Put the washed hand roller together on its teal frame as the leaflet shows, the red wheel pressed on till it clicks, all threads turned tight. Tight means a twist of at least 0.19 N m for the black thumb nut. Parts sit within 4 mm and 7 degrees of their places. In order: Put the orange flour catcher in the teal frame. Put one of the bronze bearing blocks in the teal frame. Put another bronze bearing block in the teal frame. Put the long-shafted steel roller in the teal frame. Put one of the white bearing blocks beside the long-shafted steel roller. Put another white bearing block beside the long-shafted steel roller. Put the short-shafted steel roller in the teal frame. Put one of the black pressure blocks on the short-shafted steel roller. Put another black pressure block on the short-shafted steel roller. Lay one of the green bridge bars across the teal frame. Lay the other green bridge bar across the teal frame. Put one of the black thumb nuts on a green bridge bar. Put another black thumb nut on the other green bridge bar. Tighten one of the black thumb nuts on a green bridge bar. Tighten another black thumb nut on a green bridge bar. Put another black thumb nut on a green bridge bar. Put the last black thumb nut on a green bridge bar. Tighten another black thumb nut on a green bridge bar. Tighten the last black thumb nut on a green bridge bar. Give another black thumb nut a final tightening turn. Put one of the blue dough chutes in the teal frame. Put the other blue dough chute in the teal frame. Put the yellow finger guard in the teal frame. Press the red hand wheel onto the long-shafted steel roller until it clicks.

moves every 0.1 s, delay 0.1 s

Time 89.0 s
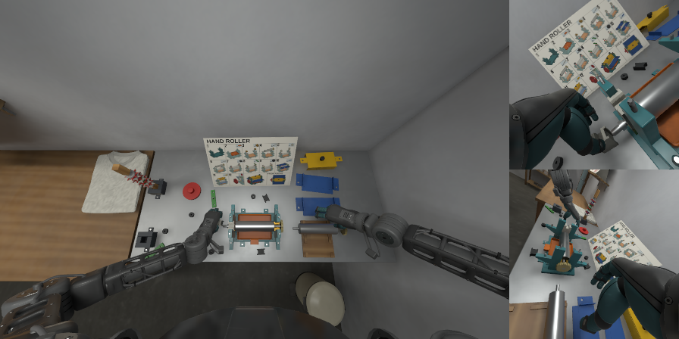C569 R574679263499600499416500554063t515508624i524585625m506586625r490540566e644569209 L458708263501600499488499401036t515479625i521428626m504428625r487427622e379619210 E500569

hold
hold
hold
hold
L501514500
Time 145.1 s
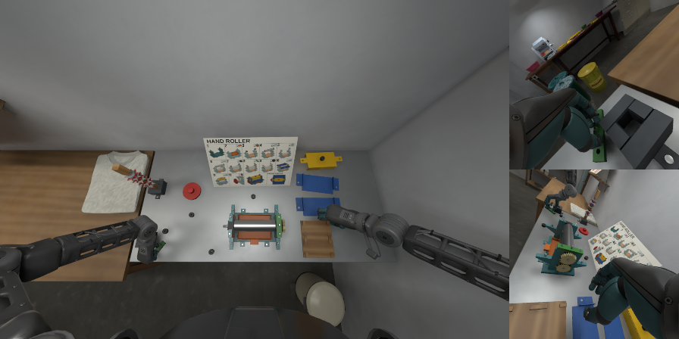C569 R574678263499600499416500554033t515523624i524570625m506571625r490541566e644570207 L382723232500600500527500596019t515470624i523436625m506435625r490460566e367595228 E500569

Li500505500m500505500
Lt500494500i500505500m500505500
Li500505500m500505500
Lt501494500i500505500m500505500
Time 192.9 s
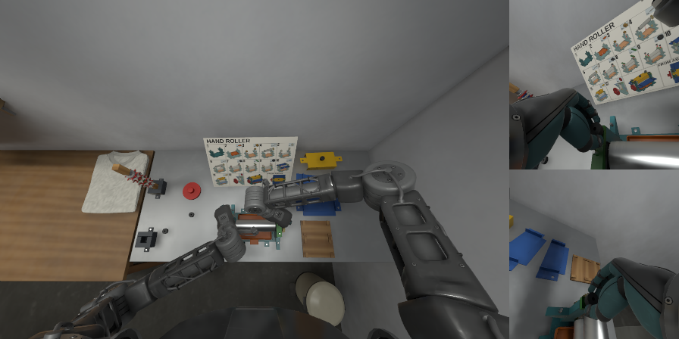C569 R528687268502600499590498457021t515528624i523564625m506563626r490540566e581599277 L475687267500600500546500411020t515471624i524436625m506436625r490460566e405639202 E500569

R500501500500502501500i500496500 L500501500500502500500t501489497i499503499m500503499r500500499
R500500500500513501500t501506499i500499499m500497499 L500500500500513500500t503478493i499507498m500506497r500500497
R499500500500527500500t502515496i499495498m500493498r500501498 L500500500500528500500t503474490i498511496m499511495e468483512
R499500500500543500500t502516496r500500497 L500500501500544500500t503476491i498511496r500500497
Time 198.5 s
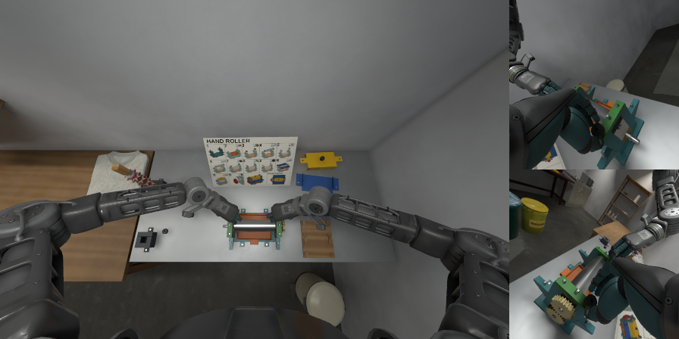C569 R527685267500600499403500476027t515525624i523567625m507567625r490540566e625605239 L474685268500600499408500539026t515474624i524433625m506433625r490460566e379597251 E500569

R500500500500458500500 L501499499500459500500e486519457
R500500500500460500500 L500500499500461500500
R500500501500461500500 L500501500500461500500
R500500501500460500500 L500501501500460500500
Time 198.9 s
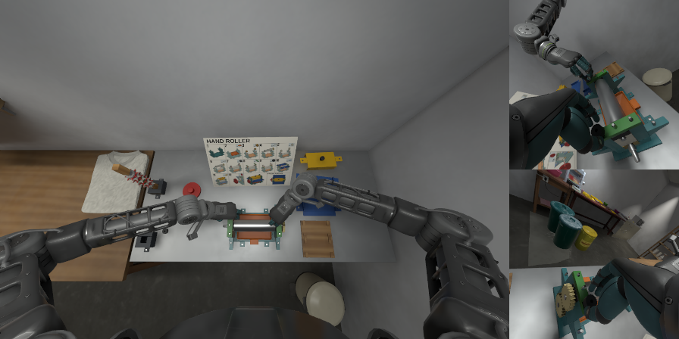C569 R527685267500600499434499425027t515525624i523567625m507567625r490540566e615608251 L475686267500600499402500480026t515474624i524433625m506433625r490460566e373603235 E500569

R500500500500459499500 L500500500500458500500
R500500500500454499500 L500500500501453500500
R500500501500447500500 L500500501501446501500
R500500501500442500500 L501500501501441501500
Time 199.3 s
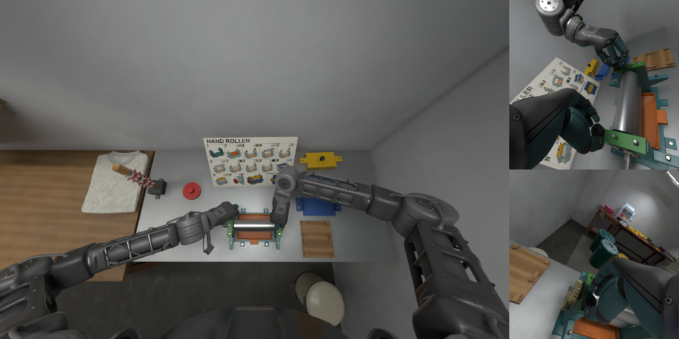C569 R527685267500600499499499400027t515525624i523567625m507567625r490540566e599609263 L475686267501600499438500422026t515474624i523433625m506433625r490460566e377617216 E500569

R501500501501440499500 L501500501501439500500
R500502501501440500500e464483527 L500502500500439500500e557548470
R498504500500441500500e464471531 L500504500500440501500
R500503501500458499500e472473524 L500503500500456501500
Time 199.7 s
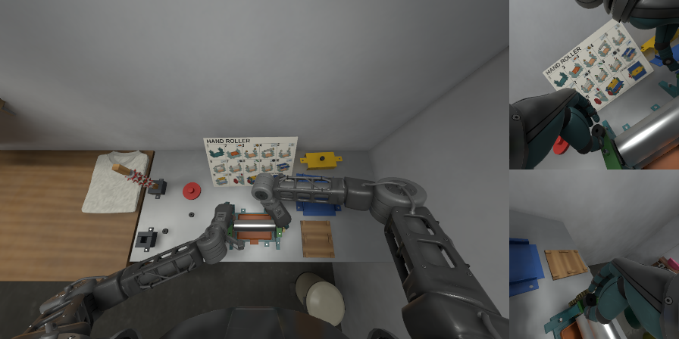C569 R527685267501600499568499427027t515525624i523567625m507567625r490540566e588606271 L475686268501600500508500400027t515474624i523433625m506433625r490460566e392632206 E500569

R501501501500481499500 L501502499500479501500
L499501499
hold
Rt500502500i500498500m500499500 Lt500497500i500502500m501501500
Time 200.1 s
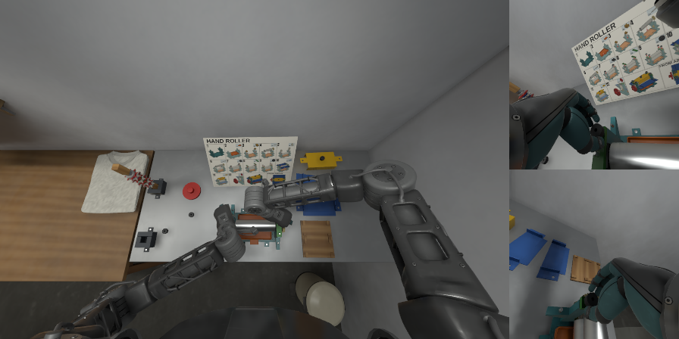C569 R528686268502600499591498458027t515525624i523567625m507567625r490540566e581599277 L474686268500600500546500411027t515475624i523433625m506433625r490460566e405639201 E500569

R500501499t500504500i500495500m500496500 L501501500t500495500i500504500m501504500
R500502500t500504500 L501503500t500495500i500504500
R500503500t500504500i500495500m500496500 Lt501500500i500504500m500504500
Rt500499500i500501500m500496500 L500502500i500505500m500504500
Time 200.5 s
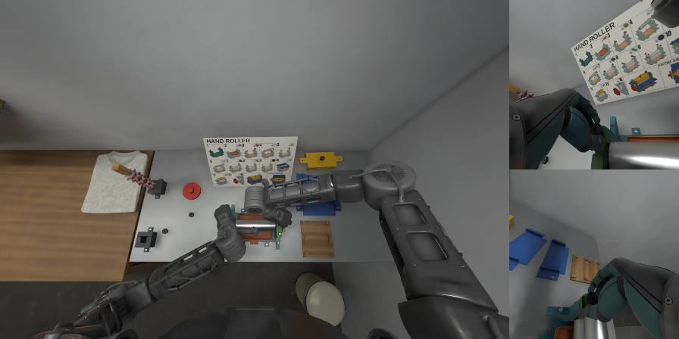C569 R528686268502600499590498457021t515528624i524564626m507564625r490540566e581599277 L475687267500600500546500411021t515472625i524436625m507436625r490460566e405639202 E500569

Rt501506499i499496499m500498499 Lt501492498i500502499m499502499
R500501500t502516495i499491497m499494497r500500497 Lt501481495i499505498m499505498r500500497
R500501500500510501500t503525491i498487495m499490495 L500501500499510500500t502473491i498509497m499509496
R500501500500523500500r500500497 L500501501500523500500t502474491i498511497m500510496r500500497
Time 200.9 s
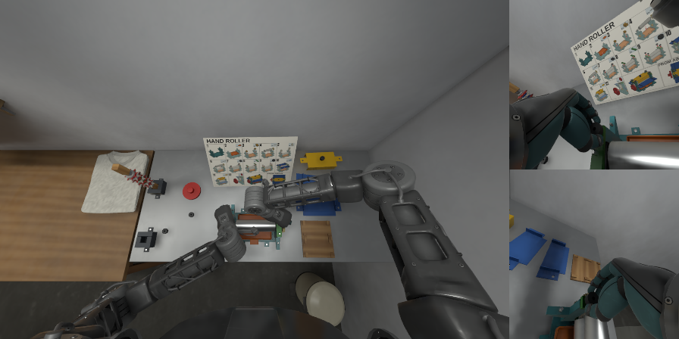C569 R528687268501600499590499456018t515530624i524563625m506563624r490541564e581599277 L475687267500600500545500411017t515470624i524437625m506437625r490460564e406639202 E500569

R500501500500539500500t503524492i498487496m500490496r500500497 L499501501500539500500i498512496m500511495r500500497
R500500499500552500500e527508486 L499500501500553500500r500500497e444462525
R500500499500559500500r500500497 L500501501500560500500m500510496r500500497
R500501499500561500500r500501497 L500501500500561500500r500499497
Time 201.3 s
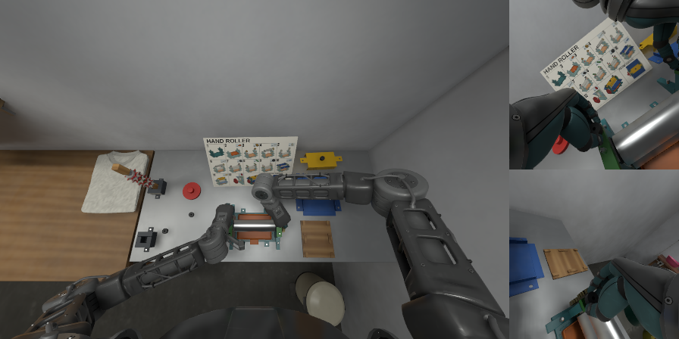C569 R527687268501600499548499413017t515530624i524562625m507562624r490541561e588602273 L475688267499600500485500401016t515470624i523438625m506438624r490460561e390630207 E500569

R500501499500557501500e541504475 L500500500500558499500
R500500498500552501500t503524491r500501497 L499501500499552499500
R500500498500547501500 L500501500499548499500r500499498
R500500498499543500500 L500501500500544499500
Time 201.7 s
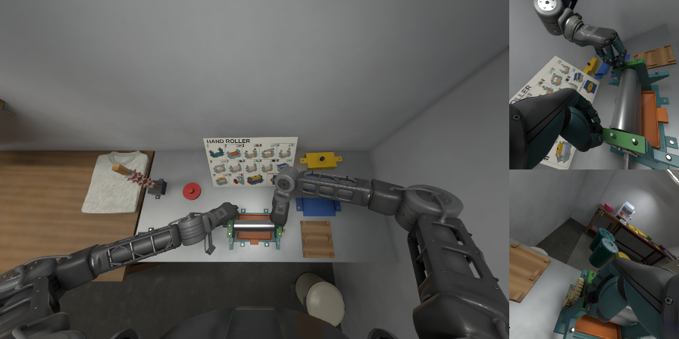C569 R527687267501600499471499404017t514530624i524562625m507562624r490542557e604604264 L475688267500600500419499441016t515470624i523438625m506438624r490459558e375612221 E500569

R500501498499539500500t504524491r500501499e528497477 L500500500500540499500
R499501498500538501500 L500501500500538500500r500499499
R499500498501538501500 L500501500500539500500e510482539
R499500498500539500500 L500501500499540500500
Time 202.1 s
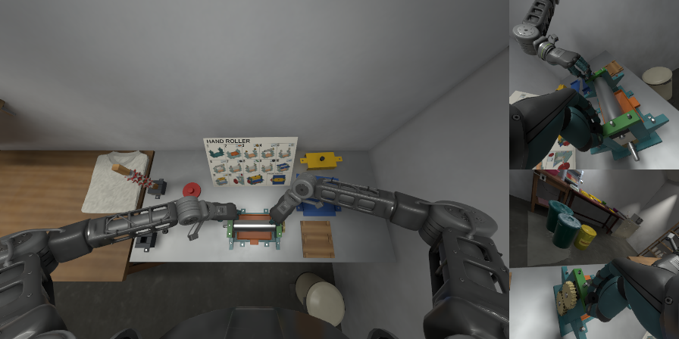C569 R527687267500600498423499436017t514530624i524562625m507562624r490543556e616604253 L474688267500600500400500494016t515470624i524438625m506438624r490458556e374603237 E500569

R499500498500539500500 L500501501499540500500
R498500498500539501500e519502470 L500501500499541500500
R498500498501539501500e515512461 L500501500500541500500
R498500498501540500500e511519455 L500501500500541500500t500476491
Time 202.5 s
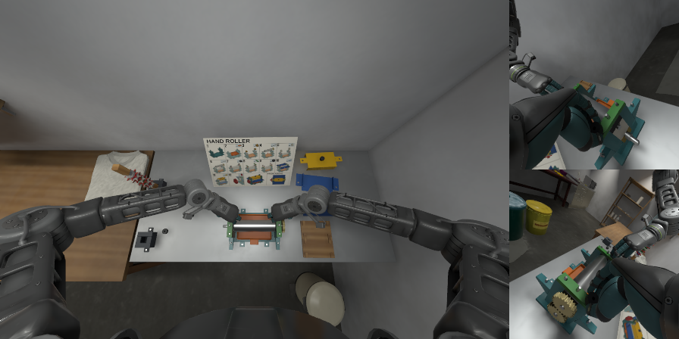C569 R527687267500600498401499488017t514530624i524562625m507562624r490543556e625603243 L474687268500600499413501549016t516469624i524438625m506438624r490457556e380600249 E500569

R498501498501541500500 L500501500500541500500
R498500499500541500500t506525491m499491497 L500501500500542500500
R498500499500541500500 L500501500500542500500
R497501499501544500500 L500501500500546501500e536499527
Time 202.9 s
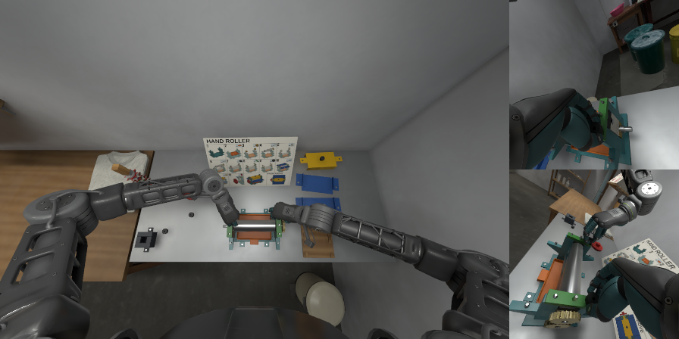C569 R527687267500600498411501545017t514530624i524562625m506562624r490543556e628609226 L474687268501600499455501589016t515469624i524438625m506438625r490457556e391602259 E500569

R497501499501549500500 L500501500500550501500
R497500499501555500500 L500501500500555501500
R498500500501559499500 L500501499500559501500e543494525
R498501500501561499500 L500501499500561501500e544485526
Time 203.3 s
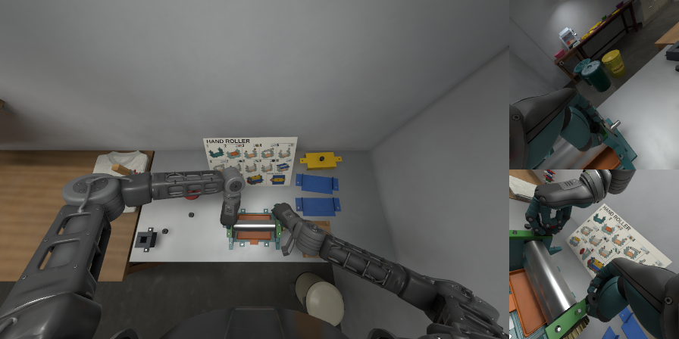C569 R527687267499600499463501593016t514530624i524562625m506562625r490543556e620623208 L474688268500600499526501597016t515469624i524438625m506438625r490457556e405602270 E500569

R498501501501562499500 L499501500500562501500
R498500500500549499500 L499501500500549501500
R498500500500526499500 L499501500500525501500
hold
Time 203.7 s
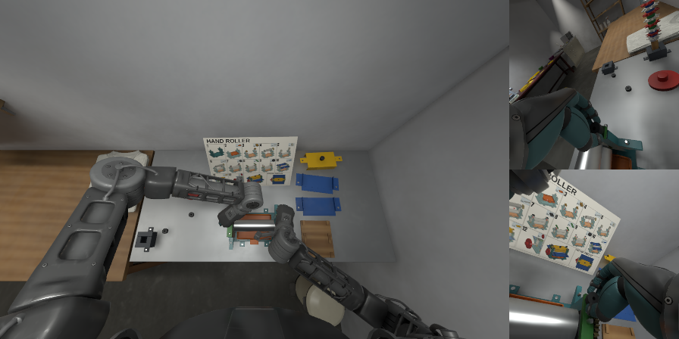C569 R527687267499600500536501593016t514530624i524562625m506562625r490543556e595638193 L474688268499600499585501553016t515469624i524438625m506438625r490457556e421597278 E500569

L499501500500501500500
hold
hold
R498500500500504500500t503513496i498493498m500495498 L499500500500505500500t500488496i499506498m500505498
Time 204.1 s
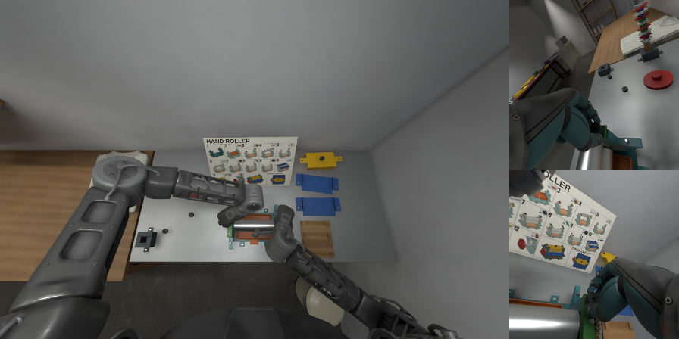C569 R527687267499600500539500592016t515530624i524562625m506562625r490543556e593640192 L474688268499600499586501551016t515469624i524438625m506438625r490457556e422596278 E500569

R498499501t500499500i500499500m500499500 Lt500499500i500501500m500501500
R498498501500483500500t500498500i500502500m500502500 L499499500500483500500t500502500i500498500m500498500
R498497500500457500500t500496500i500504500m500504500e553478521 L499497500500457500500t500503500i500495500m500496500e477506491
R498495499500443500500 L500496500500443500500
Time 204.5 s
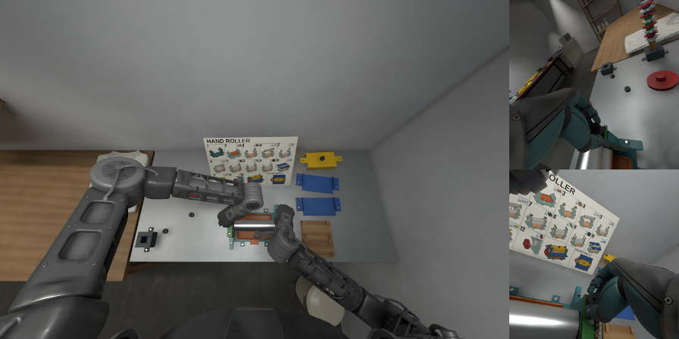C569 R526687268499600500525500597021t514528624i524563626m505564625r490543556e594639192 L474687268500600499579501562021t514472624i524436625m506436625r490457556e421597278 E500569

R499494500500440500500i500503500 L500495500500440500500i500498500
R499496499500439500500i500502500m500501500r500499503e555454545 L499497499500439500500t501501500r500501502e457504479
R500498499500440500500t501500500m500501500r500498506e544454550 L500499500500441500500m500499500r500501505
R501499500500447501500m501501500r500498506 L500499501500447500500i500499500r500501505
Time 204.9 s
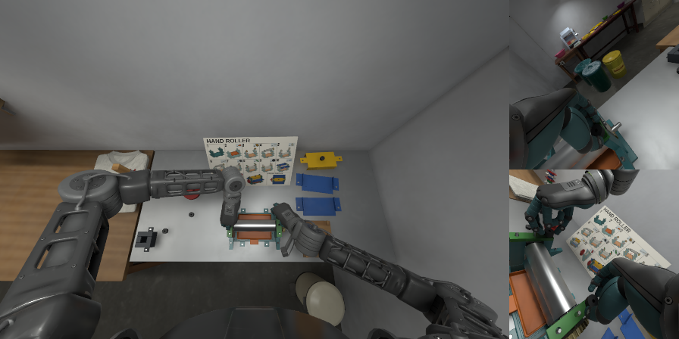C569 R526685267500600499435501576026t514525624i524567626m505567625r490542559e624619213 L474686268500600499494501600025t515474624i524433625m506433625r490458558e401599269 E500569

R501500500500453501500r500499505 L500500500500453499500r500501505
R501500500500456501500r500500504 L500500500500457499500r500501504
R500500502500458500500r500500503 L500500500500459499500r500501504e470496476
R500500502500458500500 L499500500500459499500
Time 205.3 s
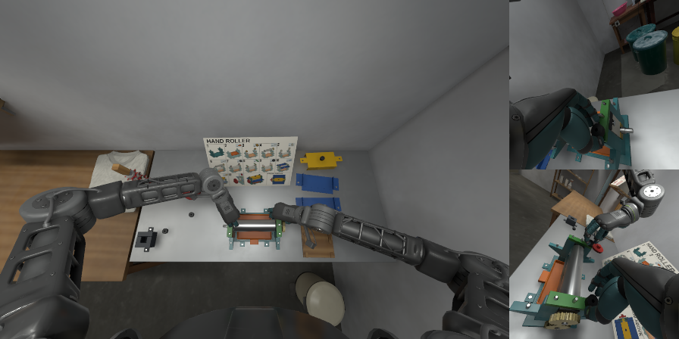C569 R527685267499600499404500529027t515526624i524568626m506567625r490541564e628609225 L475686268500600499441501580026t515474624i524432625m506433625r490459564e390600260 E500569

R499500500500457500500 L499500499500458500500
R500500500499454500500r500500501 L500500499500456500500r500500501
R500500500499453500500 L501500499500454499500e477500468
R500500500499455500500 L500500500500456499500e480510461
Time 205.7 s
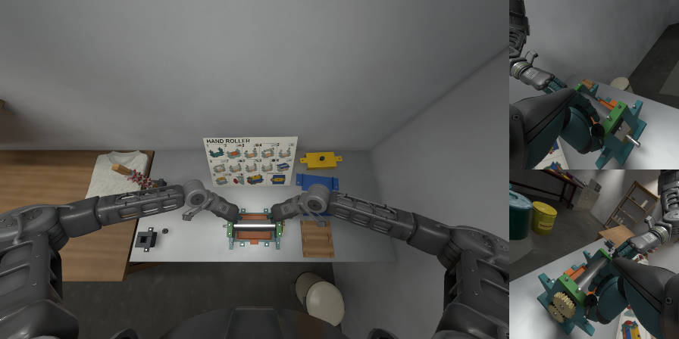C569 R527685267500600499405500467027t515526624i524568626m506567625r490540566e625606239 L475686268500600499405500531026t515474624i524432625m506433625r490460566e379598250 E500569

R500500499500458500500 L500500499500459499500e486519456
R500500500500460500500 L500500499500461500500
R500500501500460500500 L500500500500460500500
R500500500500460500500 L500500501500459500500
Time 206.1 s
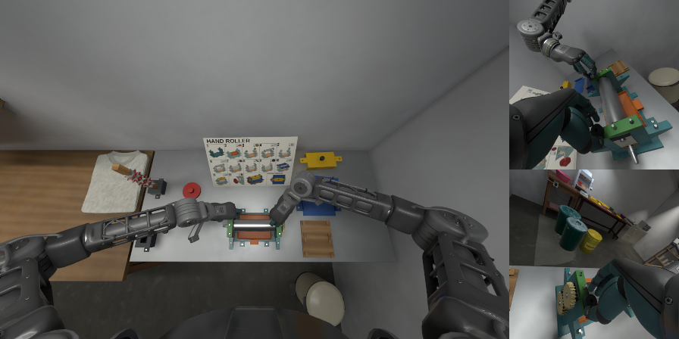C569 R527685267500600499441499419027t515526624i524568626m506567625r490540566e615608251 L474686267501600499404500472026t515474624i524432625m506433625r490460566e373603234 E500569

R500500500500459499500 L500501500500458500500
R500501500500453499500 L501501500501453501500
R500500501500446500500 L500501501501445501500
R500500501500442500500 L500500501501440500500
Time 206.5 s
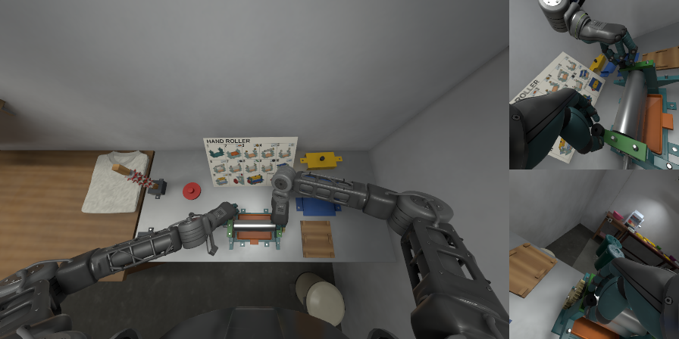C569 R527685267500600499502499400027t515525624i524568626m506567625r490540566e603609261 L475686267500600499439500420026t515474624i524432625m506433625r490460566e375614219 E500569

R500500501501441499500e464492524 L500500500500439500500
R499501501501440499500e464481528 L500502500500439501500
R499503501500442500500e464471530 L500504500500441501500e566542477
R500503501500460500500e473474522 L501503499500459501500e549526487
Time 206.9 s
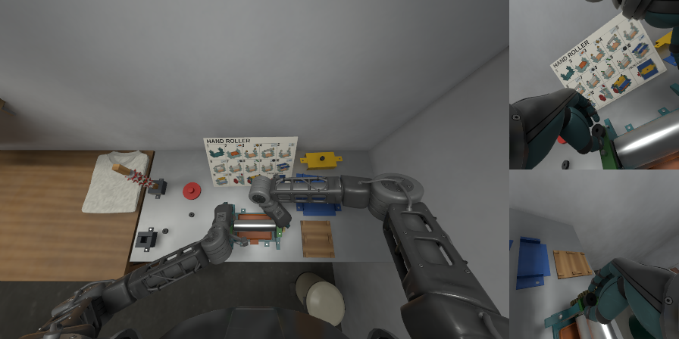C569 R527686268501600499583499444027t515525624i524568626m506567625r490540566e584602275 L474686268501600500531500405027t515475624i524432625m506433625r490460566e400636201 E500569

R500501500500483500500 L501501499500482501500
hold
hold
hold
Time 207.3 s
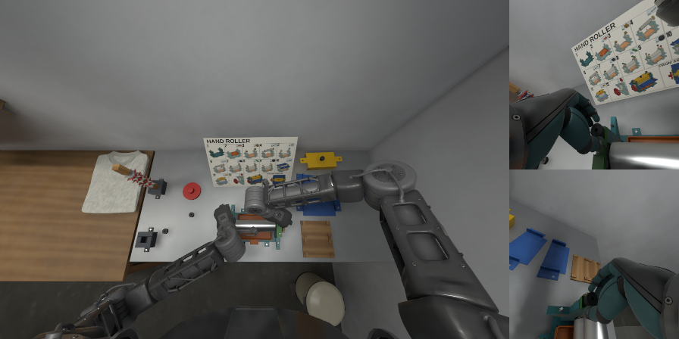C569 R527686268501600500590499457027t515526624i524568626m506567625r490540566e581599277 L474687268500600500546500411027t515475624i524432625m506433625r490460566e406639200 E500569

hold
hold
R501501500
hold
hold
